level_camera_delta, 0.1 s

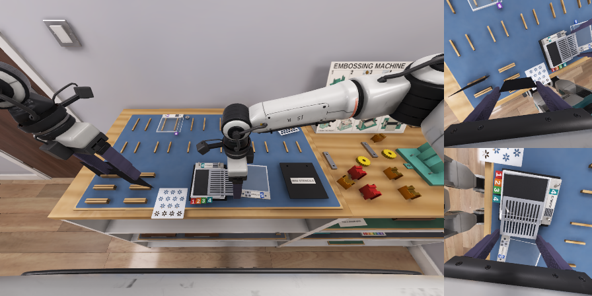R 49 464 243, 7 100 0, 1 0 100, 99. L -286 362 216, 20 98 0, 94 -20 -26, 99. Base. Head 0 50. Camera 1354, 0 77 64, 100 0 0

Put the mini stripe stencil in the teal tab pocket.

R487500500500500500496 L518499498502510491495 E501500
